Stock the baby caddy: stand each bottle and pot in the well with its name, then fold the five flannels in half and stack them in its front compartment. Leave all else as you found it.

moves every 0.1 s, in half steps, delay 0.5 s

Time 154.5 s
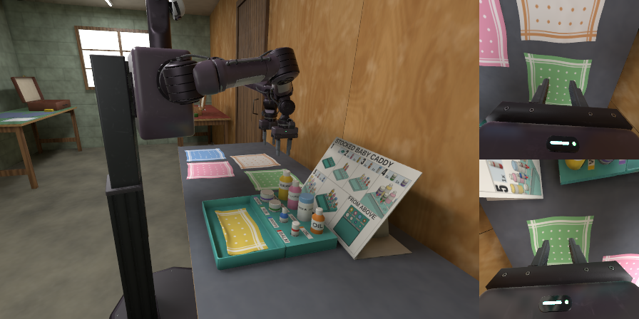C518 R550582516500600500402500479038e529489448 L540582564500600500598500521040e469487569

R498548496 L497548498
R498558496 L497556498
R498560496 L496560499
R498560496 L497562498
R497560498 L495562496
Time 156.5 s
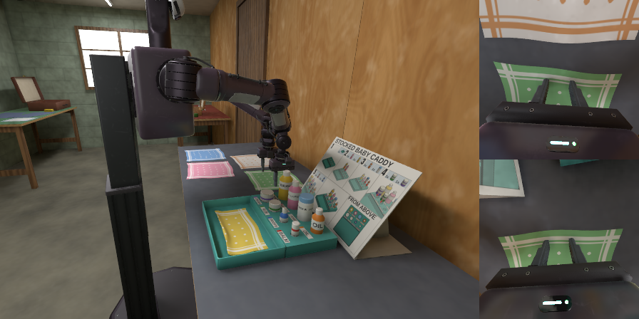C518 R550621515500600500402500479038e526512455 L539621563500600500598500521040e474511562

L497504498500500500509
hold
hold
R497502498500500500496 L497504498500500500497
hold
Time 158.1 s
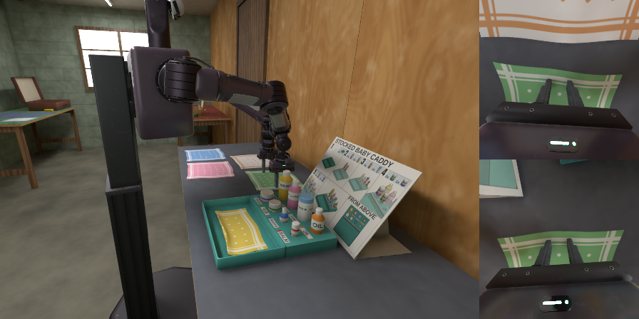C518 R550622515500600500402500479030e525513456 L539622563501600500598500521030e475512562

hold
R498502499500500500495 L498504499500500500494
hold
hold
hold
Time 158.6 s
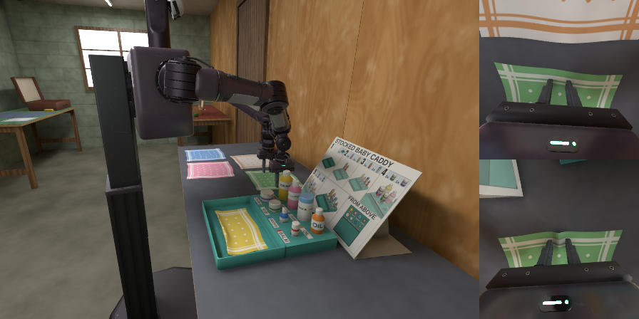C518 R550622515500600500402500479024e526513456 L539622563500600500598500521025e475512562

R500502497500500500495 L496504499500500500495
hold
hold
hold
R498502496501500498495 L496504499500500500495
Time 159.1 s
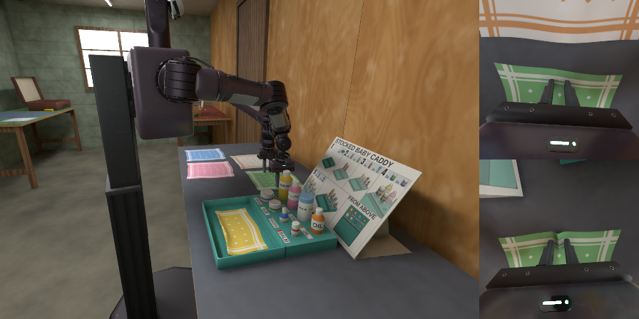C518 R550622515500600500402500479020e526513456 L539622563500600500598500521020e475513561

hold
R498502496498500499497
hold
R498504496500500500497 L497504500500500500496
hold
R499502494499500502505
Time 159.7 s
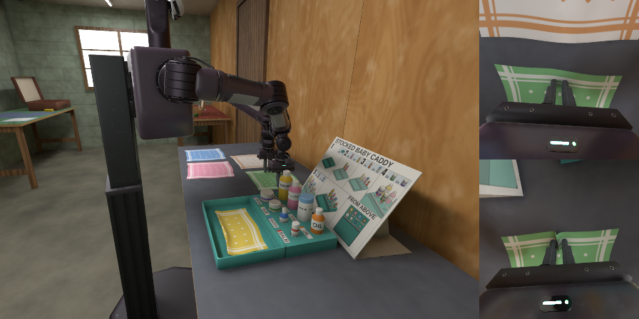C518 R550622515500600501402501479011e526513455 L539622563500600500598500521011e475512562

hold
hold
R498498499500500500500 L498498499
hold
hold
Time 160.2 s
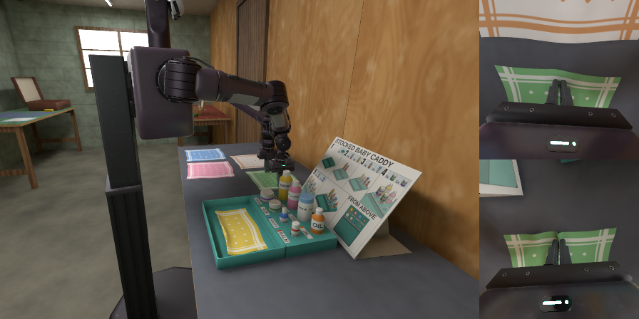C518 R550622516500600500402500479003e526513456 L539622563500600500598500521004e475513562

hold
hold
R498500496500500500495 L497494498
L497490498
L497488500
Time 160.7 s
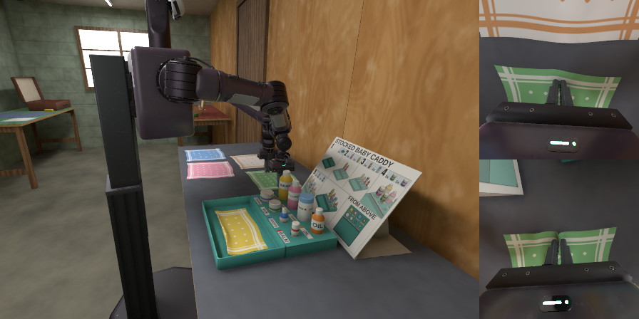C518 R550622516500600500402500479006e526513456 L540622563500600500598500521004e475512562

L496488499500500500540
L497492498500500500540
L497496498500500500540
L497498498500500500540
L497498498500500500540
L497498498500500500526
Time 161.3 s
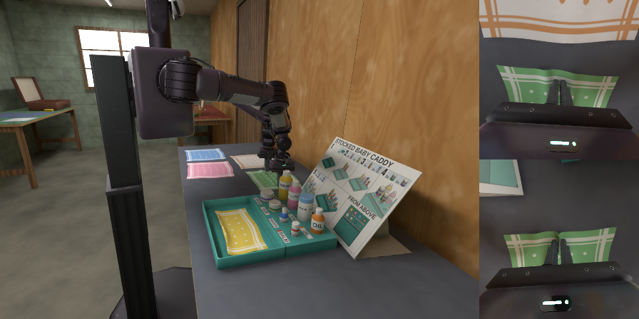C518 R550622516500600500402500478002e526513456 L540620564500600500598500521004e474511563

hold
hold
hold
hold
hold
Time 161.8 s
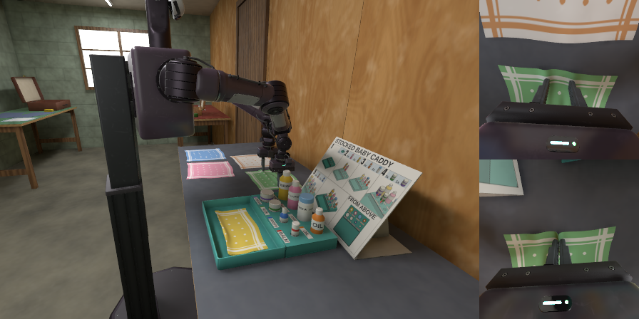C518 R550622516500600500402500478002e526513456 L540620563500600500598500521050e474511563

hold
hold
L497502498
L498506496
L498508496
L497508498
L497506498
L498506499
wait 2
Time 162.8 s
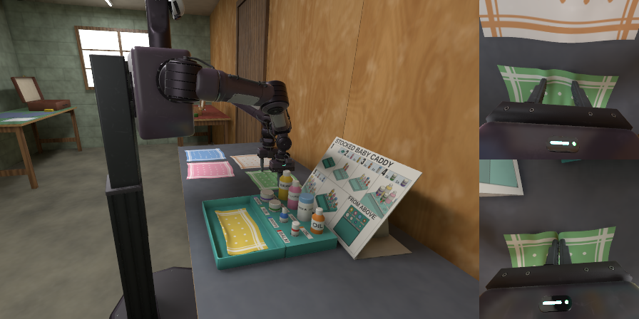C518 R550622516500600500402500478002e526513456 L540621563500600500598500521050e475512562

hold
L497504498500500500496
hold
hold
hold
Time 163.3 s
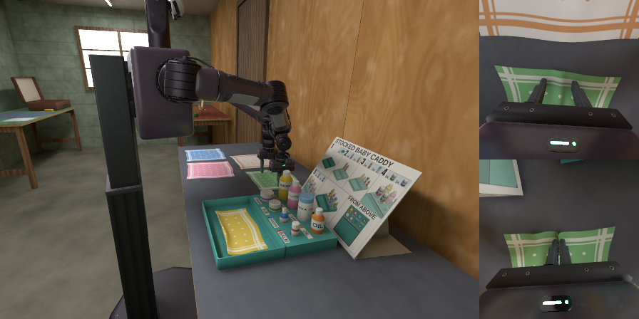C518 R550622516500600500402500478002e526513456 L540622563500600500598500521050e475513561

hold
hold
L497504498500500500496
hold
L496504499500500500495
hold
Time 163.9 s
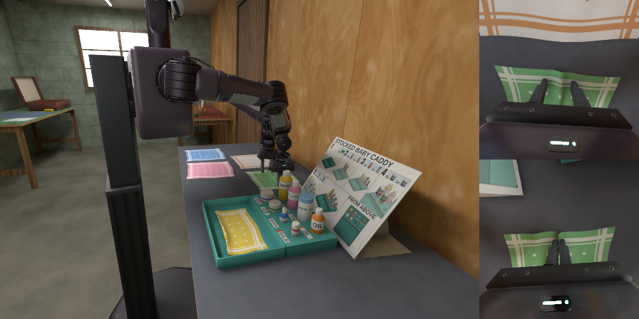C518 R550622516500600500402500478002e526513456 L540622563500600500598500521046e475513561

hold
L496504499500500500495
hold
L496504499500500500496
hold
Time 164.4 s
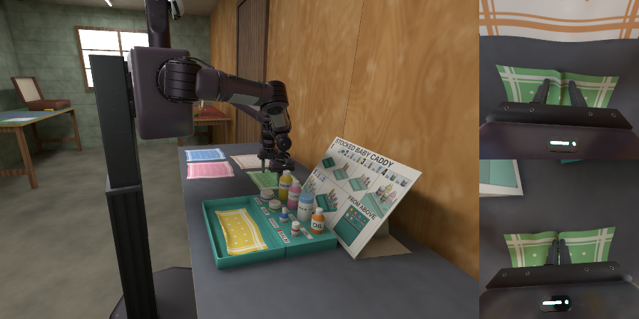C518 R550622516500600500402500478002e526513456 L540622563500600500598500521038e475513561

L497504498500500500495
hold
L496504499500500500496
hold
hold
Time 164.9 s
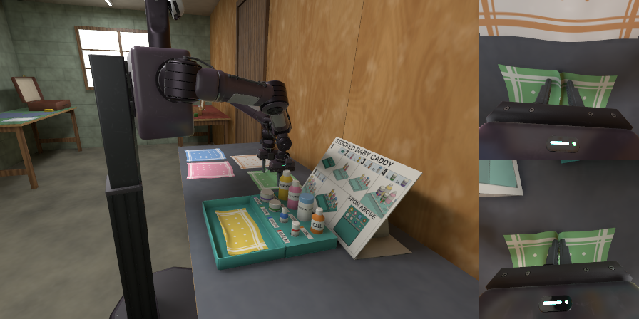C518 R550622516500600500402500478002e526513456 L540622563500600501598500521030e475513561

L496504499499500502495
hold
hold
L496504499500500500496
hold
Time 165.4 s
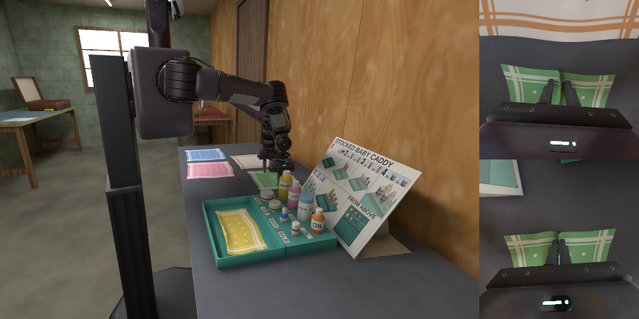C518 R550622516500600500402500478002e526513456 L540622563500600501598500521023e475513561

L494504498500500500496
hold
hold
L494504498500500500497
hold
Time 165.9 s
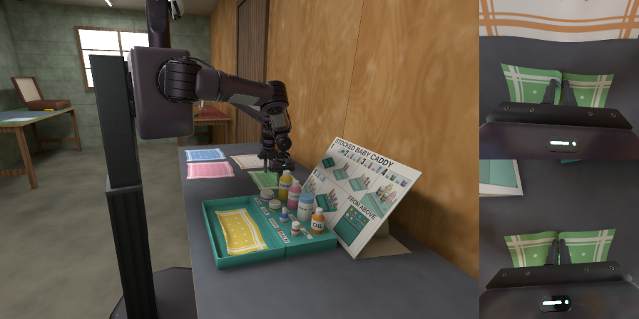C518 R550622516500600500402500478002e526513456 L540622563500600500598500521014e475513561

hold
L494504498499500502495
hold
hold
hold
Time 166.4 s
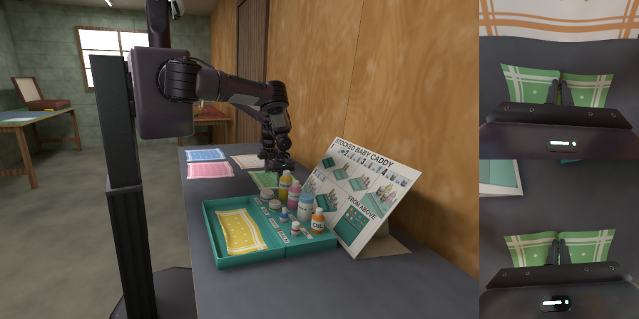C518 R550622516500600500402500478002e526513456 L540622563501600501598499521006e475513562

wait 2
R498492499 L494494498
R498482499 L494484498
R498470499 L496468499
R498462499500498500500 L497458498500498500500
R498458496 L497456498
R497458498500498500500 L497454498
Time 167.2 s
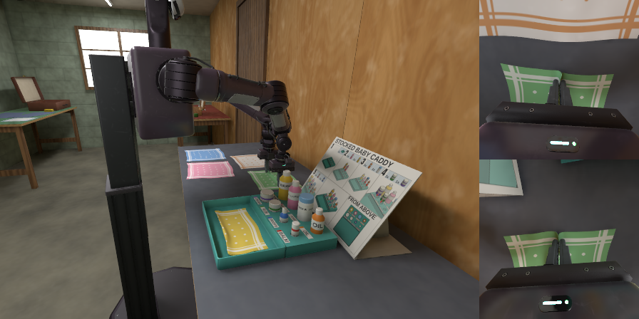C518 R550621516500600500402500478002e526513455 L540622563500600500598500521002e475512562

R498456496 L497454498500498500500
R498454496500498500500 L497456498
R497456498 L498456499
R498456499 L496454499500498500500
R498456499500498500500 L496454499
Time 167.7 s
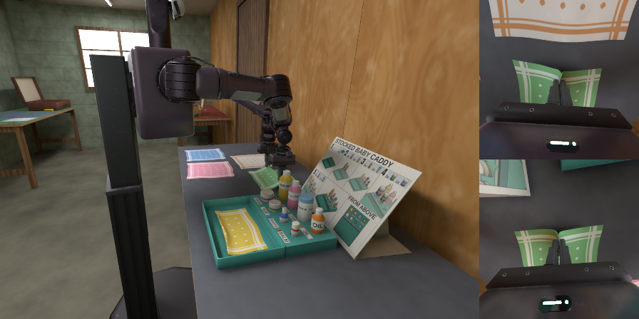C518 R550612516500600500403500477002e528507453 L540611563500600500598500522002e473506566

R497454498 L497456498
R497456498e500472500 L498456499500498500500
R498456496 L498456499
R500456497500498500500 L497456498
R497456498 L495456496500498500500
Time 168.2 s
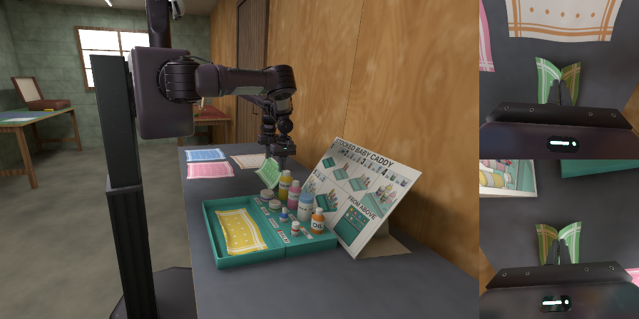C518 R550599516500600500403500476002e530500450 L539599563500600500597500524002e471498569

R497454498500498500500 L496454499
R494456498 L493456499
R486460499 L481460498500498500500
R473466499500498500500e493474502 L470464499
R459476501e492470501 L454478500
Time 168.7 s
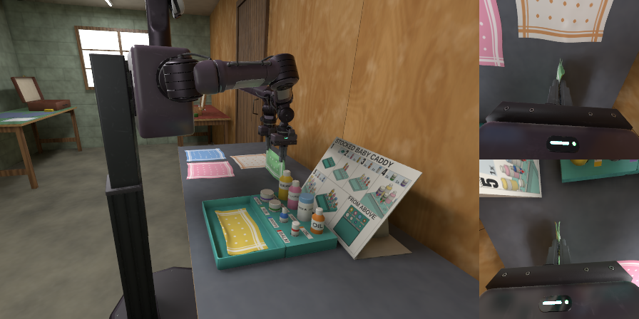C518 R550587516500600500403500475002e530492448 L539587563501600500597499525002e469492570

R446488501e493482505 L442488500
R439496503 L433494501
R436498503 L430498501
R438500502 L433500501
R439500500 L436498500
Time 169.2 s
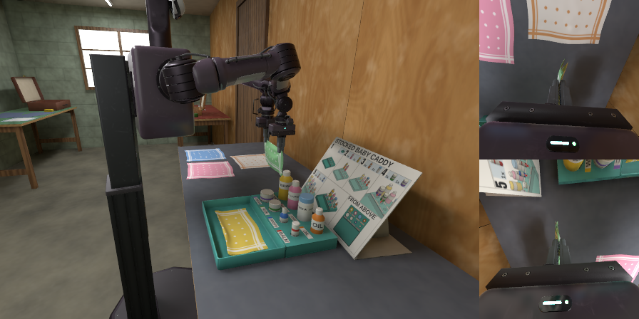C518 R545578516500600500404501473002e529485446 L533578563501600500596499526002e462487576

R443500501e493492512 L440498498e461494520
R449498500e488480516 L447498499e467484512
R458498498e492486514 L456500498e475482506
R466500498 L463500499
R476500499 L476498499
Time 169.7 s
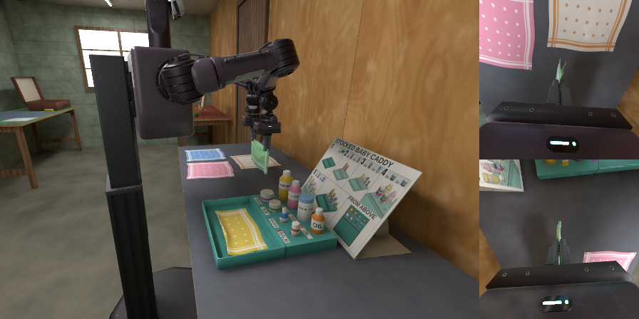C518 R528577517501600500404501473002e529484446 L515577564501600500596499526002e448486586

R484500498 L484498498
R491498498 L491498498
hold
hold
hold
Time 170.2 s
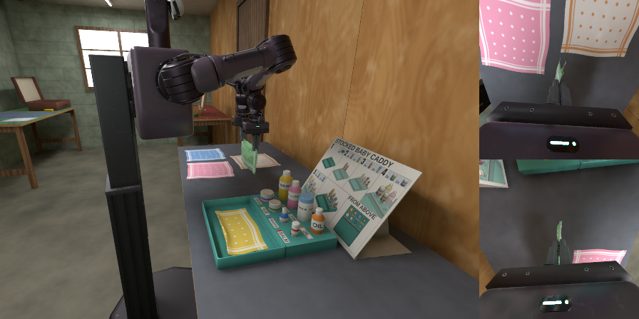C518 R517577518500600500404501473002e527481449 L504577564501600500596499526002e439483589

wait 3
R500500497 L501500496
hold
L500498497
hold
R498498496
B494496500
B483490500
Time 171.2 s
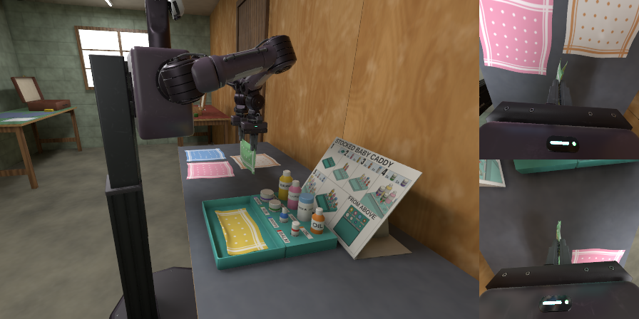C518 R516578518500600500404500473002e527481449 L504578564500600500596500526002e439483590

B472482501
B462476501
B455472501
B450469501
B449468501
B450469501
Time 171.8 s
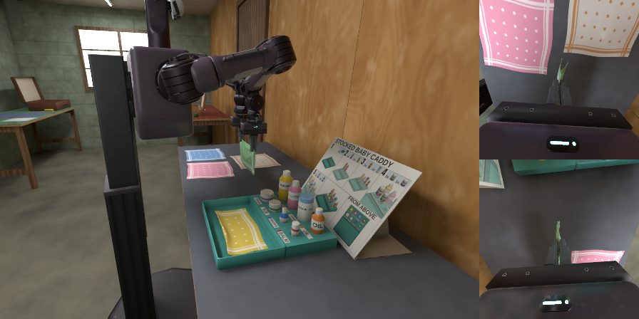C518 R514578514500600500404500473002e523481442 L501578561500600499596500526002e434483583

B455472501
L500500500 B461475501
B470481501
B480488501
B491495500
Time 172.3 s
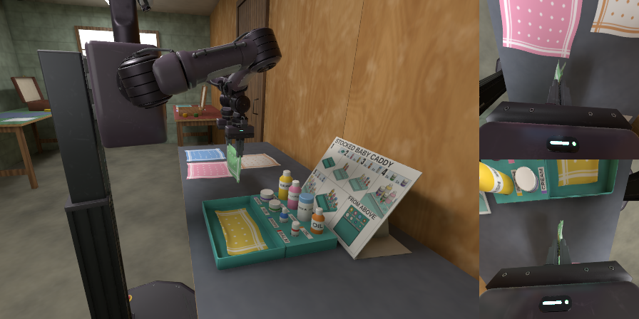C518 R496577487500600500404501473002e506481416 L484577534501600500596499527002e417483556

hold
hold
hold
R495496493500500500500
hold
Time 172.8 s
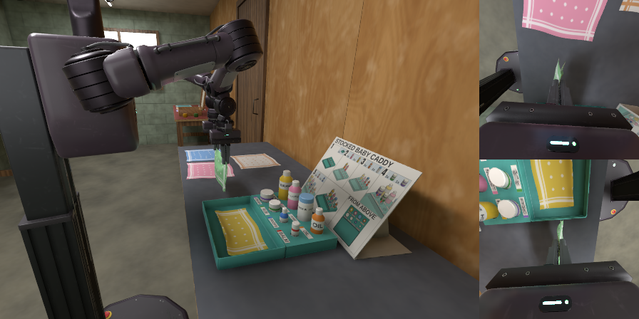C518 R486577470500600501404501472002e497481402 L472577516501600500596499527002e408483542

hold
hold
hold
hold
hold
